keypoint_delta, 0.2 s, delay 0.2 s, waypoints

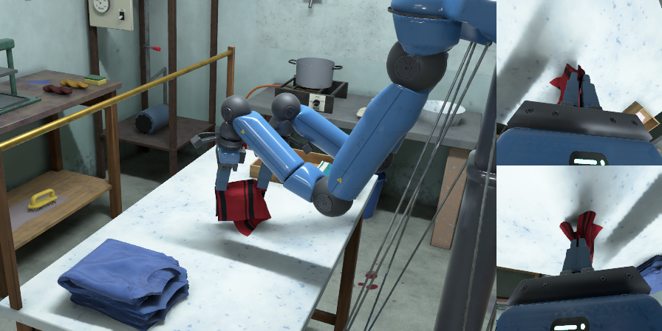R 69 632 1364, -21 98 1, 15 4 -99, 2. L -43 630 1344, -14 98 14, -14 -16 98, 10. Base. Camera 759, 2 39 92, 100 -5 0

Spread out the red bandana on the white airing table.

R497499497500501496498500505 L496499498500501497499500506 B500500500
